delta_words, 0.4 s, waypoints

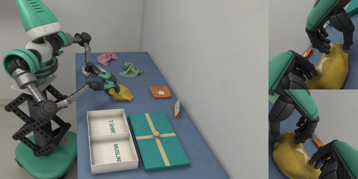R -88 937 1464, 43 88 18, 63 -44 64, 31, tips 15 24 124, 21 70 126, 4 70 125, -12 70 122, -27 72 110. L -112 937 1557, 46 89 2, -84 43 34, 31, tips 15 -24 124, 21 -70 125, 4 -70 126, -12 -71 122, -28 -73 109. Base. Camera 990, 4 52 85, 100 -7 0

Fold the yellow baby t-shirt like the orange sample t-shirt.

R left 8 up 34 near 5 ccw 1 tipleft 7 close 1t500500500i500500499m500501500r499500500l500500500 L left 9 up 34 away 2 tipnear 3 tipleft 6t500500501i500499500m500500500r499500500 B500500500
